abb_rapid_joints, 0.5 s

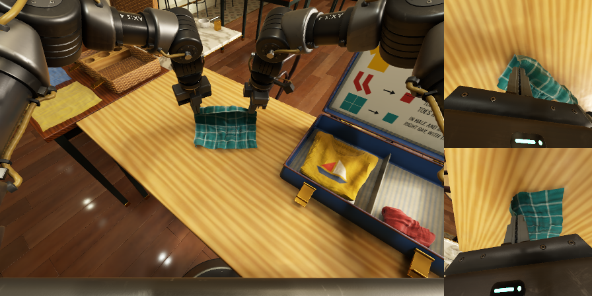R joints 108 8 -123 77 -56 14 71, 653 -106 105, 21 7 -97, -98 0 -22, 2. L joints 109 4 -123 74 -59 14 5, 651 93 105, 21 0 -98, 38 -92 9, 2. Torso joints 647. Base. Head 0 52. Camera 125 0 555, 61 0 -79, 0 -100 0
T_ROB_R: MoveAbsJ [108.4,8.5,-122.6,77.1,-56.3,13.9,70.9], vmax, fine, tool0;
T_ROB_R: g_MoveTo 2.1;
T_ROB_L: MoveAbsJ [108.5,4.0,-123.3,74.4,-59.4,14.4,5.4], vmax, fine, tool0;
T_ROB_L: g_MoveTo 1.7;
Set_torso [646.8];
Set_base [0.0,0.0,0.0];
Set_head [0.1,52.1];

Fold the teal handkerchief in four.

T_ROB_R: MoveAbsJ [108.0,10.8,-122.4,86.9,-55.0,7.5,76.8], vmax, fine, tool0;
T_ROB_R: g_MoveTo 0.0;
T_ROB_L: MoveAbsJ [107.6,6.9,-121.6,85.1,-59.2,6.9,11.8], vmax, fine, tool0;
T_ROB_L: g_MoveTo 3.0;
